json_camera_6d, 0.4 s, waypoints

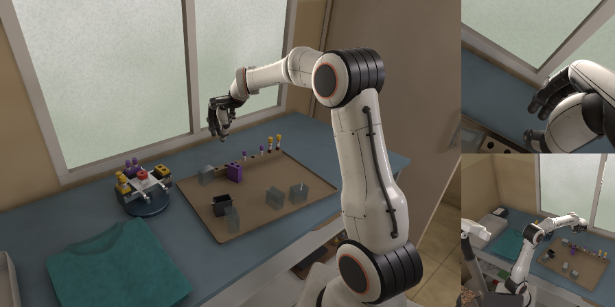R -43 -75 1144, -4 82 57, -50 -51 70, 26, tips 21 43 176, 34 90 178, 9 90 178, -14 57 94, -30 55 84. Base. Camera 709, 1 -85 -52
{"arm": {"position": [-0.043, -0.075, 1.144], "rotation": [-0.867, 0.253, -0.429, -0.496, -0.511, 0.702], "gripper": 0.026, "thumb": [0.021, 0.043, 0.176], "index": [0.034, 0.090, 0.178], "middle": [0.009, 0.090, 0.178], "ring": [-0.014, 0.057, 0.094], "little": [-0.030, 0.055, 0.084]}, "base": [0.000, 0.000, 0.000]}

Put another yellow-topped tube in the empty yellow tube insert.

{"arm": {"position": [0.090, -0.102, 1.201], "rotation": [-0.869, 0.254, -0.425, -0.494, -0.511, 0.704], "gripper": 0.026, "thumb": [0.022, 0.043, 0.176], "index": [0.034, 0.090, 0.178], "middle": [0.009, 0.090, 0.178], "ring": [-0.014, 0.057, 0.094], "little": [-0.030, 0.055, 0.084]}, "base": [0.000, 0.000, 0.000]}
